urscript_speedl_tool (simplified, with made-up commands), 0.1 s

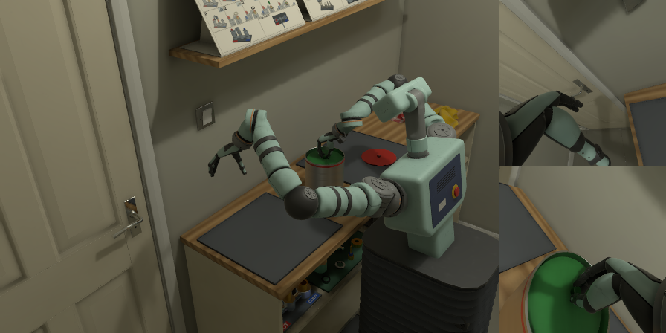R 238 981 1742, -1 100 2, -82 -2 57, 7, tips 13 29 104, 21 49 105, 5 48 105. L -117 804 1357, 0 100 0, 100 0 -9, 81, tips 13 10 103, 18 -89 104, 3 -90 105. Base. Camera 1168, -3 50 86, 100 6 0

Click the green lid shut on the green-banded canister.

right: speedl(in_tool([-0.002, 0.002, -0.021, 0.00, 0.00, 0.00]), a=5)
right: rq_move(255)
right: set_thumb([0.000, 0.000, 0.000])
right: set_index([0.000, 0.000, 0.000])
right: set_middle([0.000, 0.000, 0.000])
left: speedl(in_tool([0.000, 0.000, 0.000, 0.00, 0.00, 0.00]), a=5)
left: rq_move(0)
left: set_thumb([0.000, 0.000, 0.000])
left: set_index([0.000, 0.000, 0.000])
left: set_middle([0.000, 0.000, 0.000])
set_base([0.000, 0.000, 0.00])
